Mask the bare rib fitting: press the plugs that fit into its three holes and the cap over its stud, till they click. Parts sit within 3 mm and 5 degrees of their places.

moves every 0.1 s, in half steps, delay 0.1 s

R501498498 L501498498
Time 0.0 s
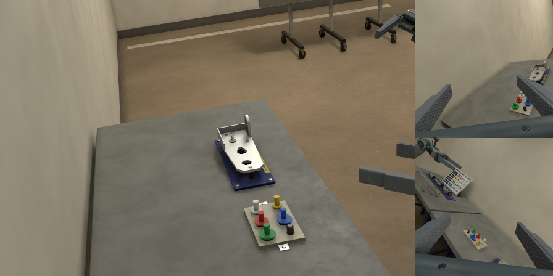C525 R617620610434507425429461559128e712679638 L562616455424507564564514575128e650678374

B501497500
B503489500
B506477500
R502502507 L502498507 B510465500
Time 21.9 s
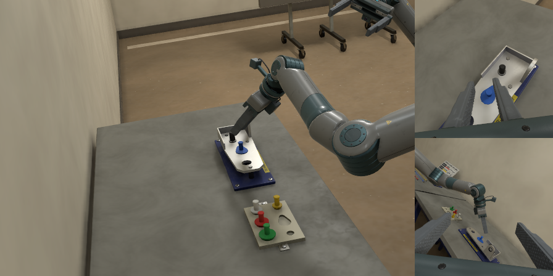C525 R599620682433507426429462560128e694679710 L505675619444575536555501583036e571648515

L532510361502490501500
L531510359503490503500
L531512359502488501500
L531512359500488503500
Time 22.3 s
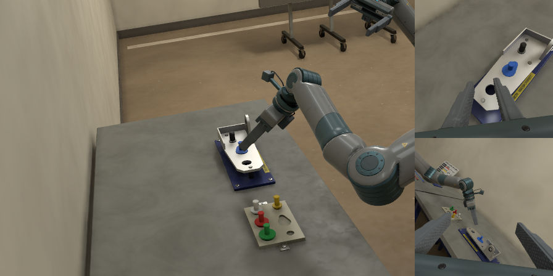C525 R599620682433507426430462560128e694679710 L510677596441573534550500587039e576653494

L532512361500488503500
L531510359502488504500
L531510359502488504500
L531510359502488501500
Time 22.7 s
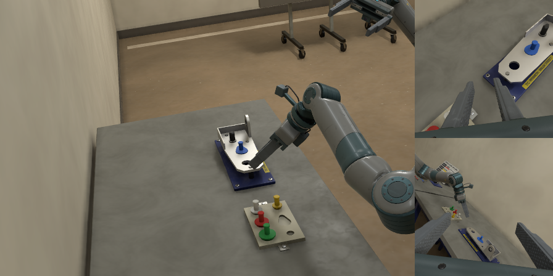C525 R599620682433507426429462560128e694679710 L515679573437572530544500590039e585657474

L532508361502490501500
L530510364502490501500
L526518371502488504500e576492396
L520526387502488504500
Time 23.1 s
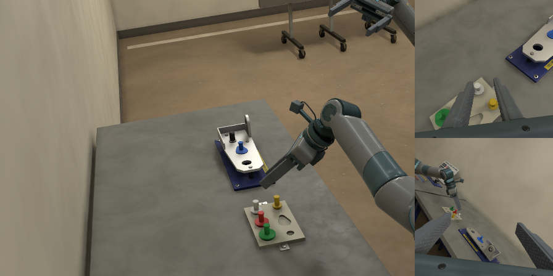C525 R599620682433507426430462560128e694679710 L520680550435571527538500592039e598657455

L508536422
L497540458
L490530484
hold
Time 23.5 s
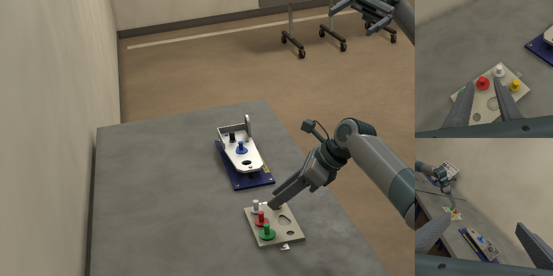C525 R599620682433507426430461560128e694679710 L521686538432569525534500594039e605657447

L500504497
L504500498500498500500
hold
L501498498
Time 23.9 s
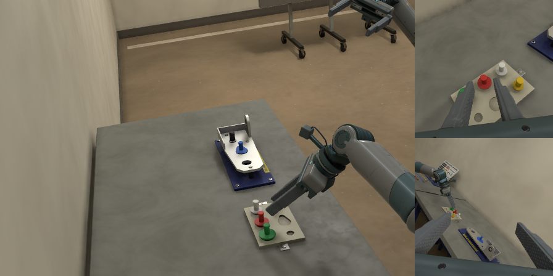C525 R599620682433507426430462560128e694679710 L520688537432569524534500594039e605658447

hold
hold
L490508502500500500497
L481518507500500500494
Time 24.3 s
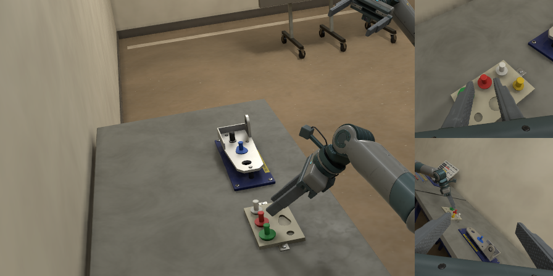C525 R599620682433507426429462560128e694679710 L520688537432569524533500594039e605658448

L469530510
L464536514499502502497
L465534512
L469530510
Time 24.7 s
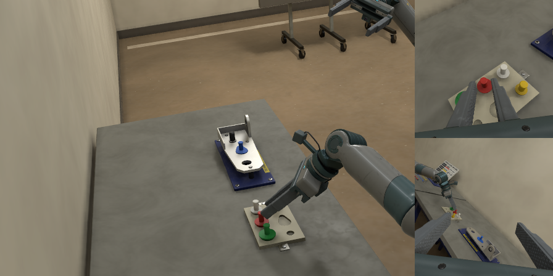C525 R599620682433507426430462560128e694679710 L515693539432569524534500594030e603660452

L481518507
L492510501
hold
L501500498502500501470
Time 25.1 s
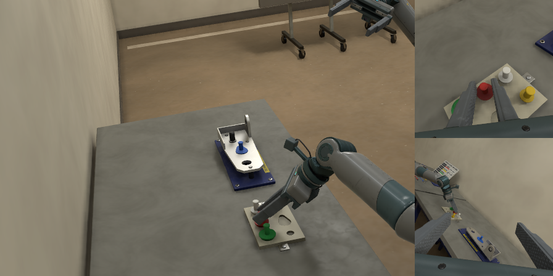C525 R599620682433507426430462560128e694679710 L511696541432569524534501594030e603662453

L501498498
hold
L501498498500500500500
hold
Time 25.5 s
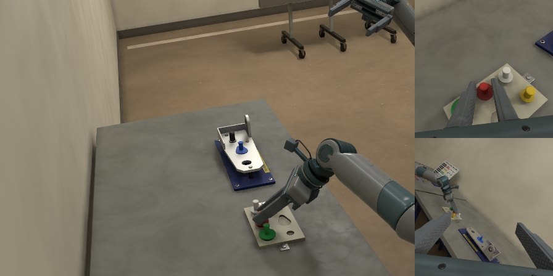C525 R599620682433507426430462560128e694679710 L511696541432569525534500594017e603662453

hold
L501494498
L501480498
L503458500
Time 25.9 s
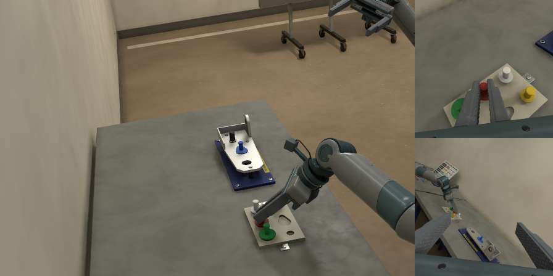C525 R599620682433507426430462560128e694679710 L511696541432569525534500594015e602661453

L502428504e474466499
L501408517e461456508
L497408548500504500500
L497428582500508500500
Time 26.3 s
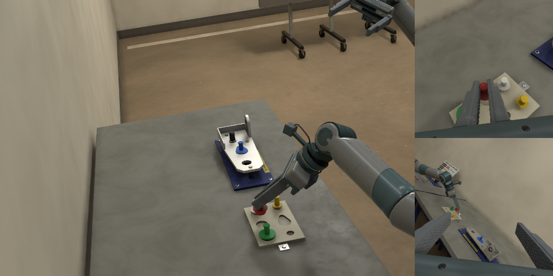C525 R599620682433507426430461560128e694679710 L511683543432569525535500594015e597656454

L494456612500512500500
L492478624500512500500
L493492629500512500500
L493496632500512500500
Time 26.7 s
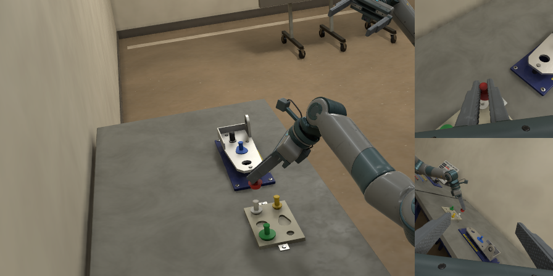C525 R598620682433507426430462560128e694679710 L510678563434569529541500591015e587655469

L493498632502512501500e453502605
L493498632502512501500
L493496632502512501500
L494498631500514500500
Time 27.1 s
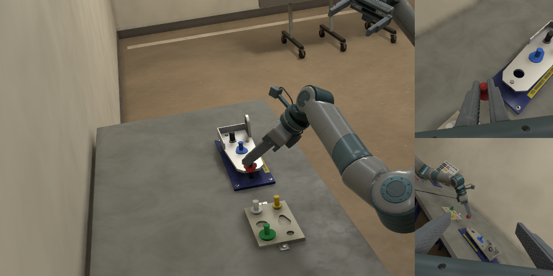C525 R599620682433507426429462560128e694679710 L508678586436569534547500588015e579656487

L494500622500512500500
L495506608502512501500
L498520578502508501500
L500530545
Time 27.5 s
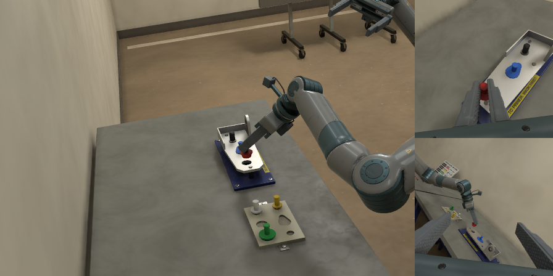C525 R599620683433507426429462560128e694679710 L507679605439569538553501585015e576655502

L501524517
L500514503
L503502500
hold
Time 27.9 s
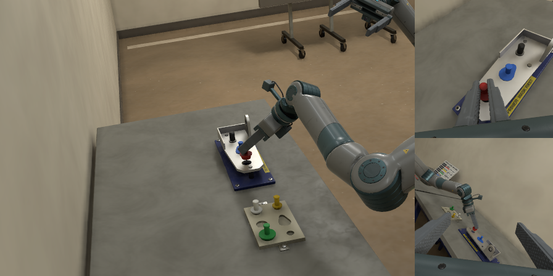C525 R599620682433507426430462560128e694679710 L506683607439569538553500585015e577657504

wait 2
L501506498
L500516497
L500524497
L500524497
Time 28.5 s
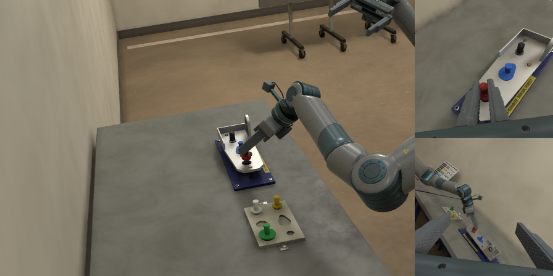C525 R599620682433507426430462560128e694679710 L506685608439569538553500585015e577658504

L501522498
L503520497
L503522497
L503522497
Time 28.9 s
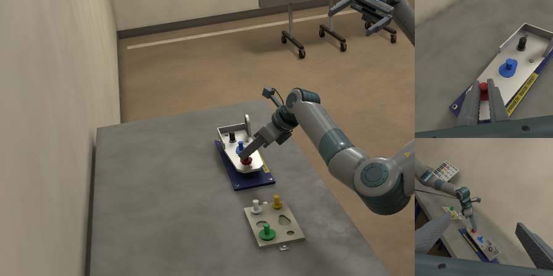C525 R599620682433507426430462560128e694679710 L506689607439569538553500585015e578660504

L501522498
L503528497
hold
hold
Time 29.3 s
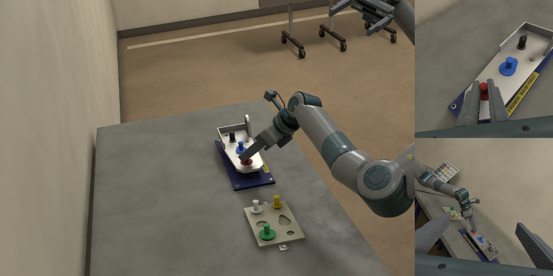C525 R599620682433507426430461560128e694679710 L506690607437567539553500585015e579662504

hold
hold
hold
L503512497
L503502497497500495521
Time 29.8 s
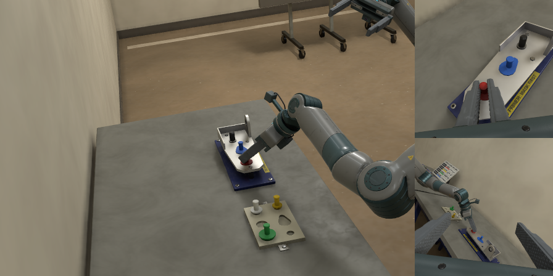C525 R599620682433507426430461560128e694679710 L506690607437567539553500584015e579662504

L503498497
hold
hold
L504490498
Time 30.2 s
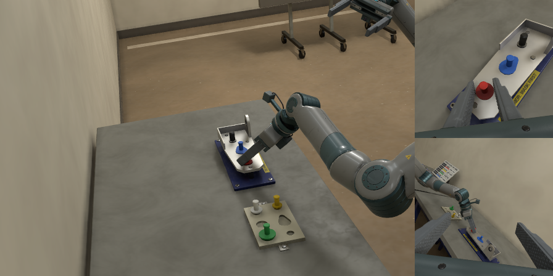C525 R598620683433507426430462560128e694679710 L506690607439569538554500584036e579661504

L507478495
L511460491
L520434477e486470477
L531422458e488466460
